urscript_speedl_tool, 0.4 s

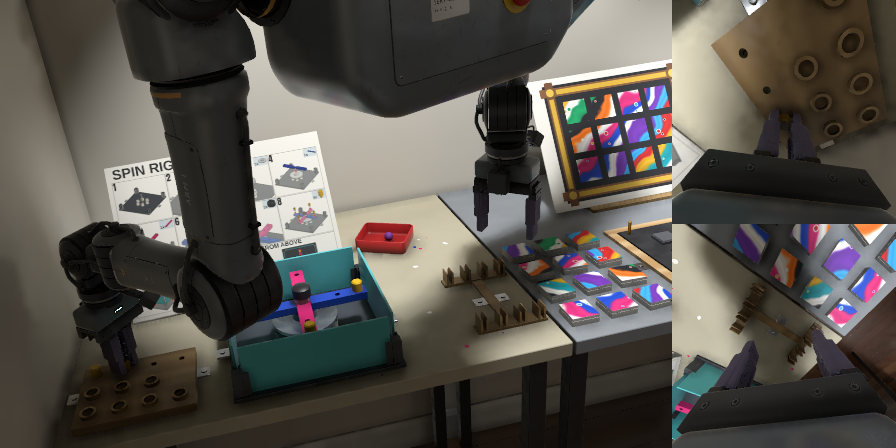R 238 511 1014, 0 100 0, 83 0 -55, 76. L -421 624 880, 0 100 0, -48 0 -88, 16. Base. Camera 645, -5 42 90, 99 11 0

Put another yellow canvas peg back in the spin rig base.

speedl(in_tool([0.000, 0.000, 0.000, 0.00, 0.00, 0.00]), a=5) # right
rq_move(48) # right
speedl(in_tool([0.000, -0.001, -0.109, 0.00, 0.00, 0.00]), a=5) # left
rq_move(254) # left
set_base([0.000, 0.000, 0.000])
